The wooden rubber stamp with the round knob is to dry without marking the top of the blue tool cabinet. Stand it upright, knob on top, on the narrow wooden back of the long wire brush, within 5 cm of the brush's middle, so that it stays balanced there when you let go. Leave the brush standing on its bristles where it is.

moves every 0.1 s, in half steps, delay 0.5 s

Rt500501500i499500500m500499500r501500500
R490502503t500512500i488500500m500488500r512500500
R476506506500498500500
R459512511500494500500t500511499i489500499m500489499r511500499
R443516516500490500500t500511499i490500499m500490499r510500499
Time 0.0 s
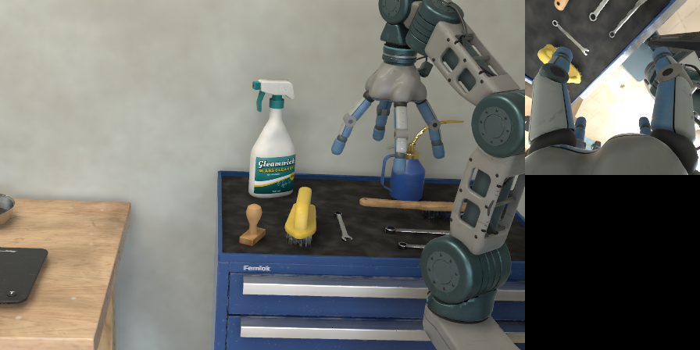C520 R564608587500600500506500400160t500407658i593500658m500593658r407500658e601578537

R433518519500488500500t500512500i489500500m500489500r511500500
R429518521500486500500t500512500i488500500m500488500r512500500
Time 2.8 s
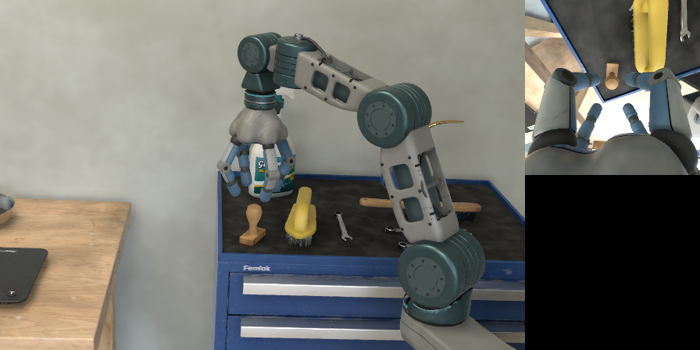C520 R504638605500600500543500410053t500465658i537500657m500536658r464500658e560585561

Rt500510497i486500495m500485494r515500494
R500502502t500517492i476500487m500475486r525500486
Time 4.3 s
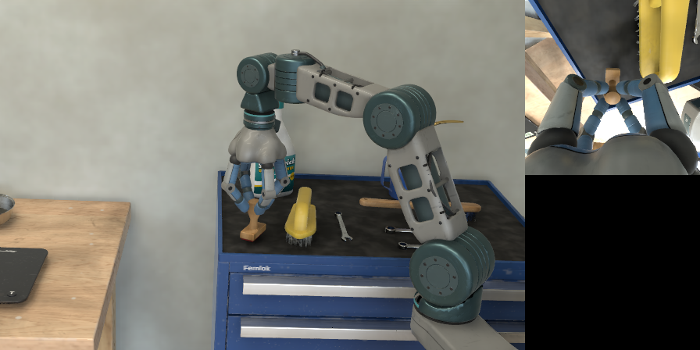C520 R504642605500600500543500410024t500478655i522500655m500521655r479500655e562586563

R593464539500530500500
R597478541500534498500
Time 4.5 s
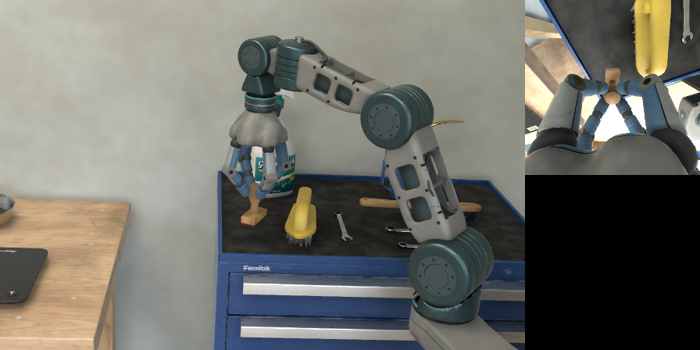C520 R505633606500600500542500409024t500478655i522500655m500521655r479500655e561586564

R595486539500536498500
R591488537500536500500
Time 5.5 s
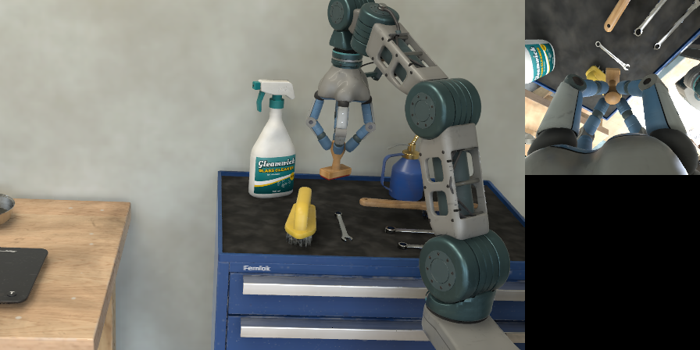C520 R549618624499600500486500401024t500478655i522500655m500521655r479500655e583582567

R595516539500532500500
R595516539500530498500
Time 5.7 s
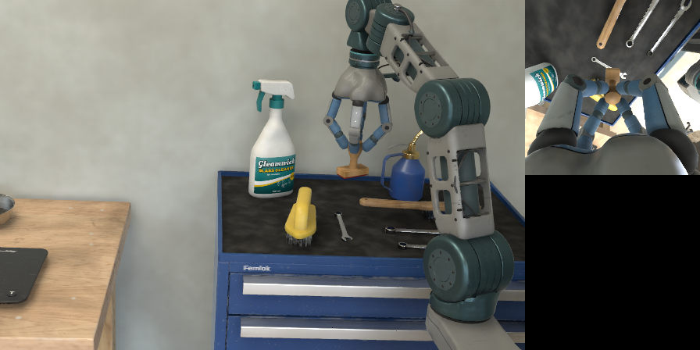C520 R558619628499600500473500404024t500478655i522500655m500521655r479500655e587582567

R595516539500524498500
R595518539500518500500
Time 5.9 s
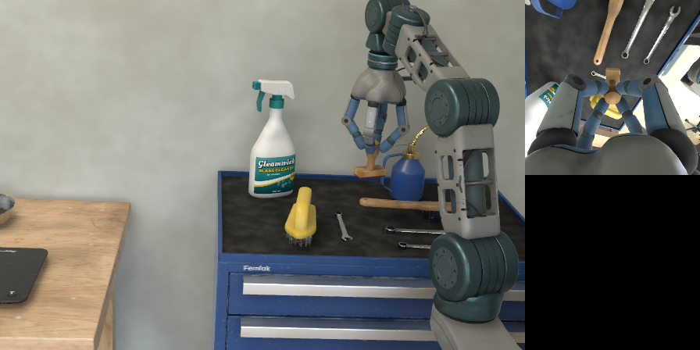C520 R568620632499600500461500408024t500478655i522500655m500521655r479500655e591582569

R583530534502510500500
R566544527
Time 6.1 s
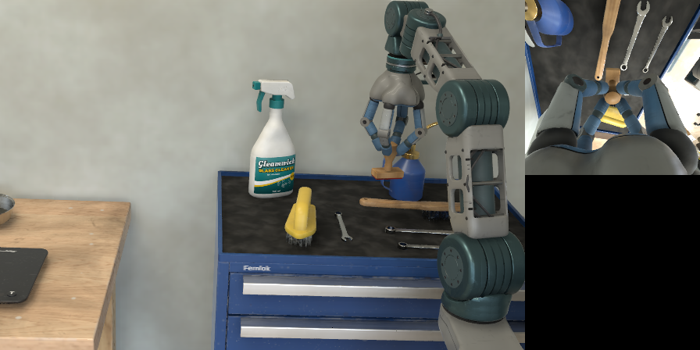C520 R578622636499600500450499413024t500478655i522500655m500521655r479500655e595582571

R537548515
R515538507
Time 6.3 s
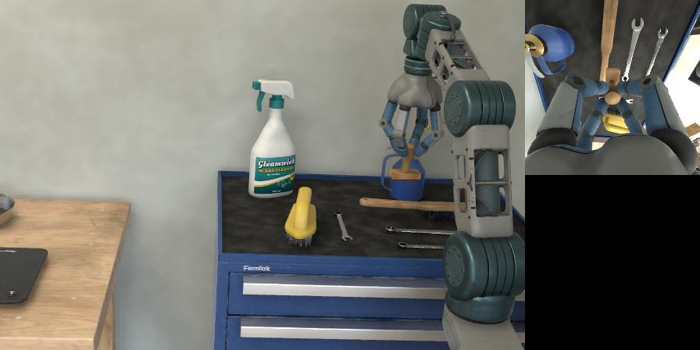C520 R588624640499600500442500418024t500478655i522500655m500521655r479500655e599584574

R500520500
R500506498
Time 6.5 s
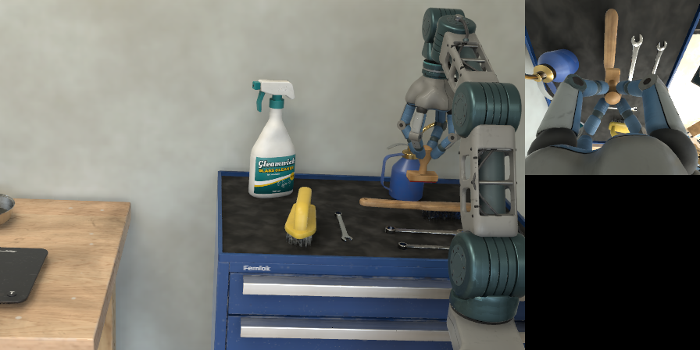C520 R597626644499600500439500421024t500478655i522500655m500521655r479500655e603585576

hold
hold
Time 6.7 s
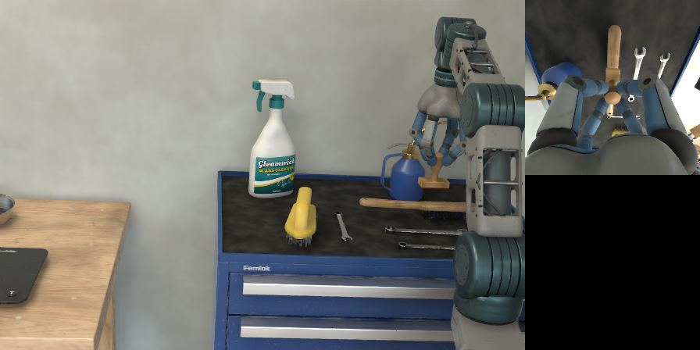C520 R602632646499600500438500421024t500478655i522500655m500521655r479500655e605585576

hold
R500508498498500500500
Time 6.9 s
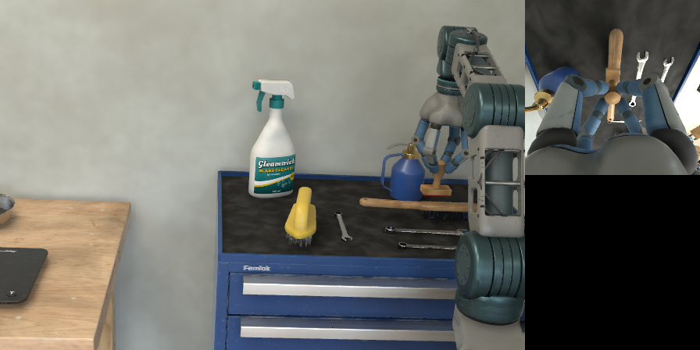C520 R602634646500600500439500421024t500478655i522500655m500521655r479500655e606584576

R500516498
R498518498498500500500
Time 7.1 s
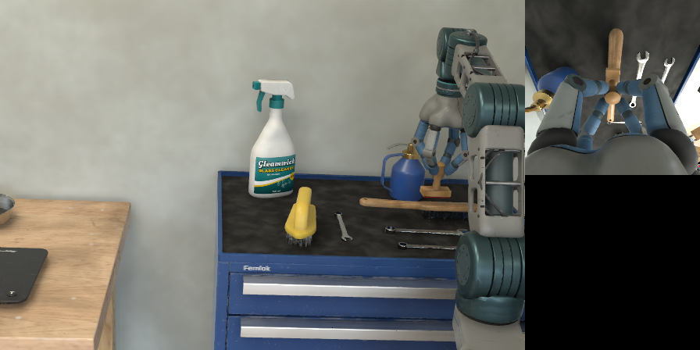C520 R602635646500600501439500421024t500478655i522500655m500521655r479500655e606584575

R500514498i471501483r529501482
R500510498i471501483r529501482
R500508500i471501483r529501482
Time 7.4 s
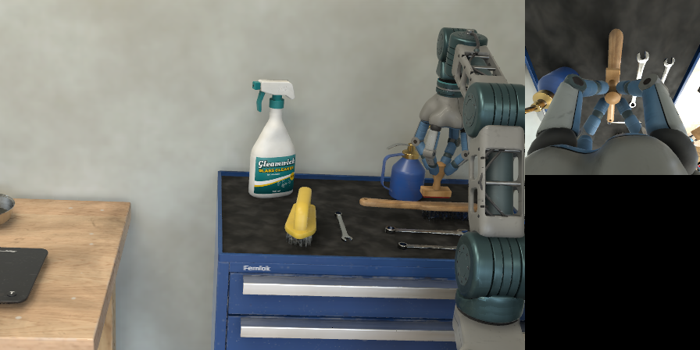C520 R602635646500600501439500421024t500478655i522500655m500521655r479500655e606584575

Ri471501482r529501482
Ri471501482r529501482
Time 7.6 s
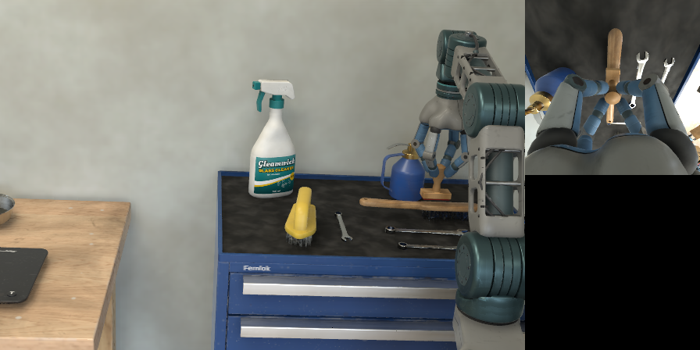C520 R602637646500600500439499421024t500478655i522500655m500521655r479500655e605584575

Ri471501482r529501482
Ri471501482r529501482
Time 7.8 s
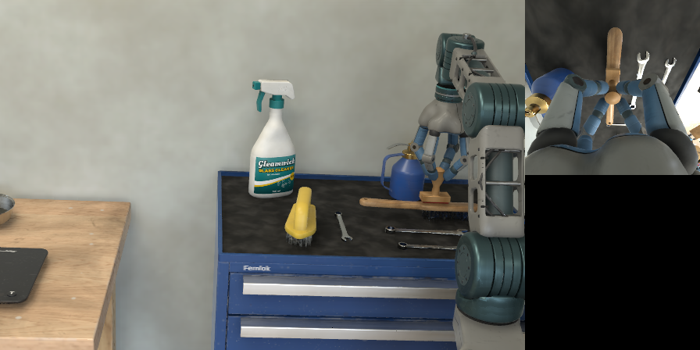C520 R602638646500600499439499421024t500478655i522500655m500521655r479500655e605584575

Ri471501482r529501482
Rt500510495i485501492m500484492r516501492
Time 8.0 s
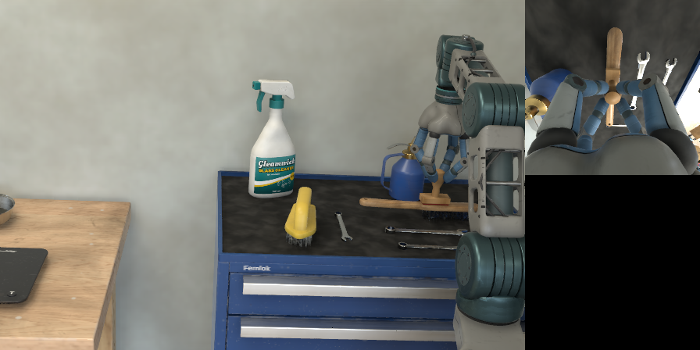C520 R602639646500600499439499421024t500478655i522500655m500521655r479500655e605584575

R500500500t500501500i499500500m500501500r499500500
Rt500498500i502500500m500502500r498500500
R500498500t500496500i504500500m500504500r496500500
Rt500489500i511500500m500511500r489500500
R498498500t500479501i521500501m500521501r479500501
R498492500t500484502i517500502m500517502r482500502
R500482500t500491501m500511501
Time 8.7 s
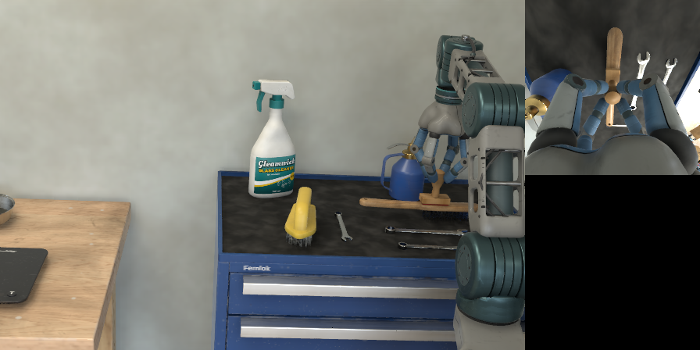C520 R602639646500600499439499421028t500476656i524500656m500523656r477500656e605584575

R502468500
R502454500
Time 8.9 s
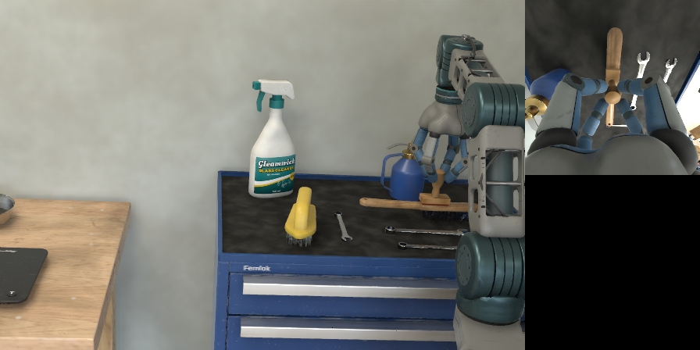C520 R602638646500600499439499421036t500472656i527500655m500527656r473500656e605584575

R500440494
R499428482
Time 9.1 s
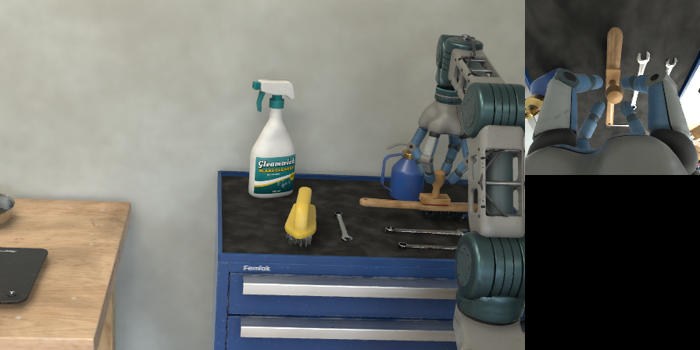C520 R602638646499600499439499421063t500458657i541500657m500540657r460500657e605584575

R500428466
R500438450
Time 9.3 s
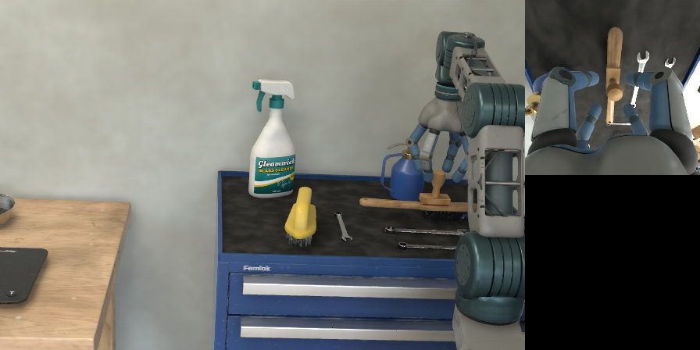C520 R602635646500600499439499421069t500456657i544500657m500544657r456500657e605585576

R500454448
R499466458498500500500
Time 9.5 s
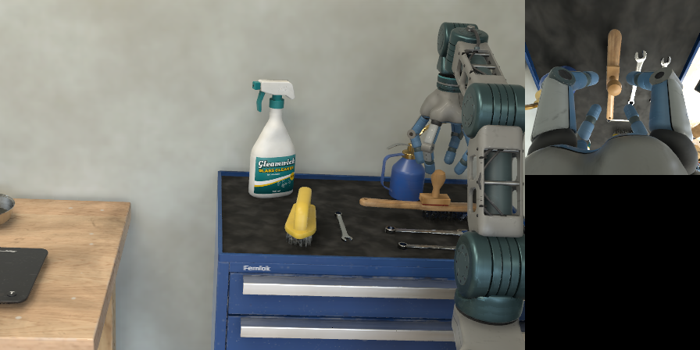C520 R602629645500600499439499421069t500456657i544500657m500544657r456500657e605585577

R500480476
R499492490
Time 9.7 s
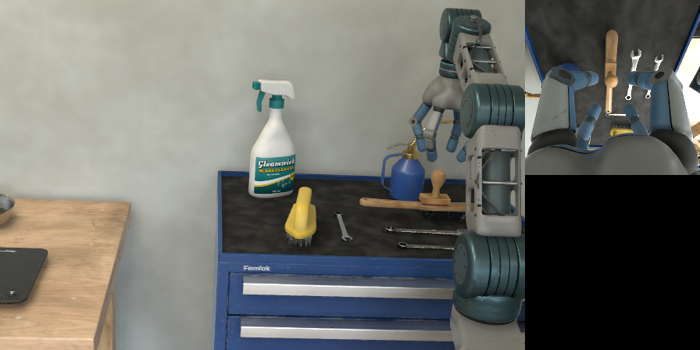C520 R602621642499600500439499421070t500456657i544500657m500544657r456500658e605585577

hold
hold
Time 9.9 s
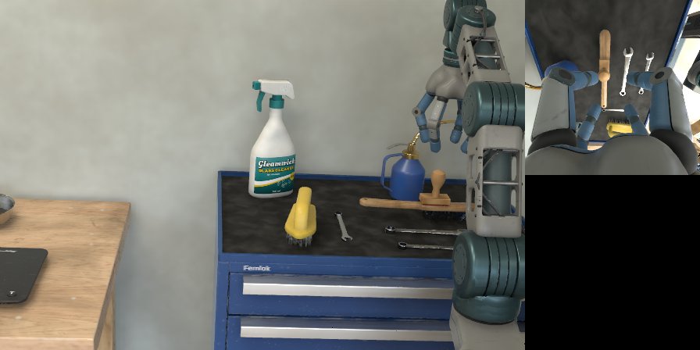C520 R602616637499600500439500421070t500456657i544500657m500544657r456500658e605583572

hold
hold
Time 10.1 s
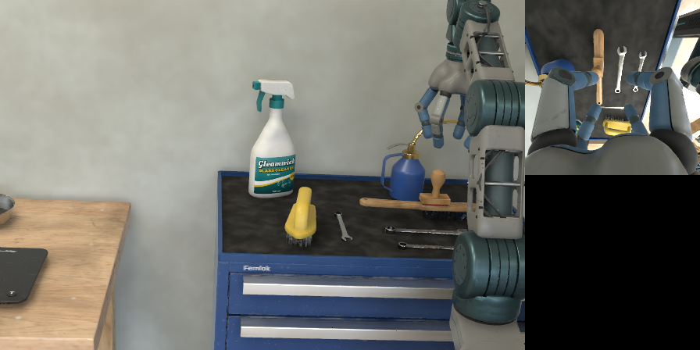C520 R602613634499600499439499421070t500456657i544500657m500544657r456500658e605582571

hold
hold
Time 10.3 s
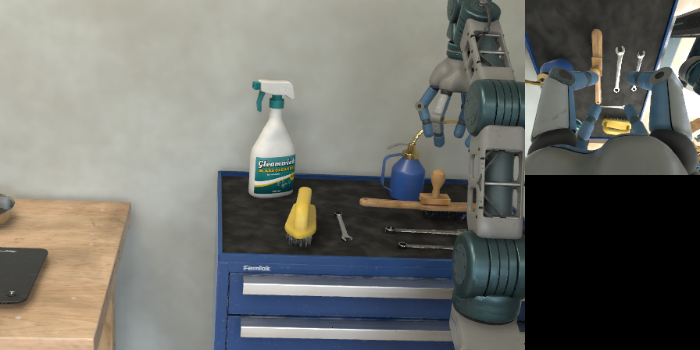C520 R602613633499600499439499421070t500456657i544500657m500544657r456500658e605582570

hold
hold
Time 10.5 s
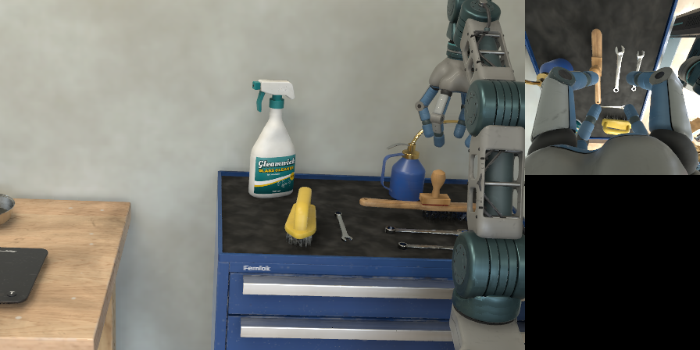C520 R602613633499600499439499421070t500456657i544500657m500544657r456500658e605582571

hold
hold
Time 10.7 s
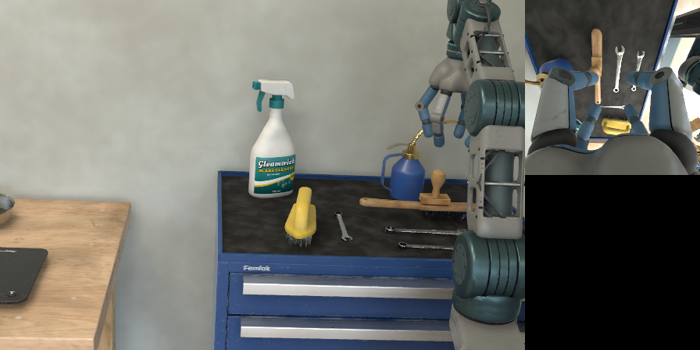C520 R602613633499600499439499421070t500456657i544500657m500544657r456500658e605582571

hold
hold
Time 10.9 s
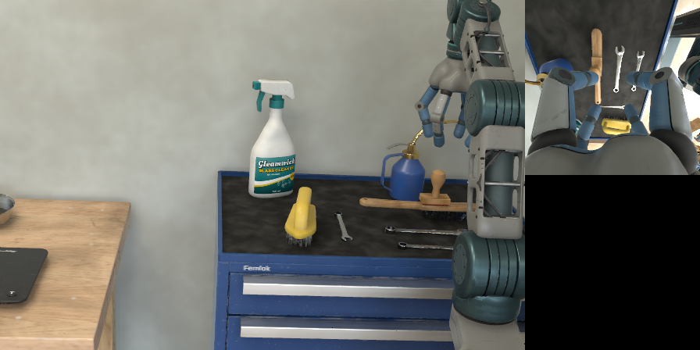C520 R602613633499600499439499421070t500456657i544500657m500544657r456500658e605582571

hold
hold
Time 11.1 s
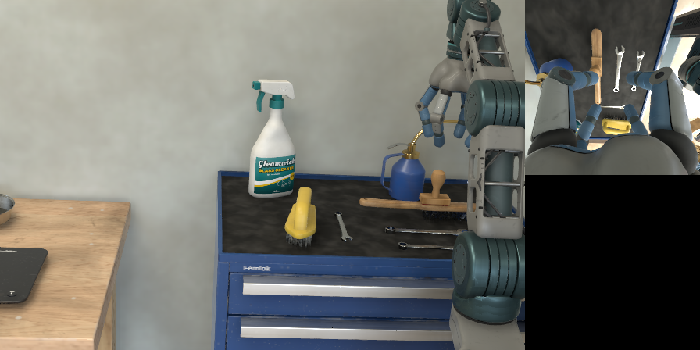C520 R602613633499600499439499421070t500456657i544500657m500544657r456500658e605582571

hold
hold
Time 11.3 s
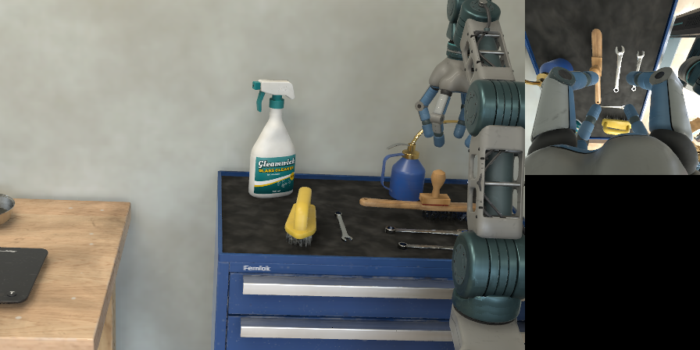C520 R602613633499600499439499421070t500456657i544500657m500544657r456500658e605582571

done
